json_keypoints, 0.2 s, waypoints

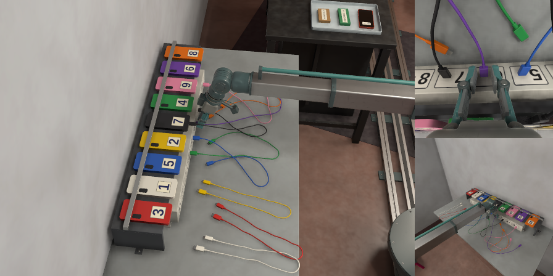R 1076 -73 49, 34 0 -94, 1 100 0, 25. Base. Camera 903 1226 1434, 8 -66 -75, -99 -11 0
{"arm": {"points": [1035.9, -73.7, 161.8, 1076.3, -95.9, 48.8, 1076.5, -50.9, 49.0]}, "base": [0.0, 0.0, 0.000]}

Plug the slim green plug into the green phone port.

{"arm": {"points": [1027.2, -74.5, 174.6, 1068.6, -94.8, 61.6, 1066.7, -49.8, 61.8]}, "base": [0.0, -0.2, 0.000]}
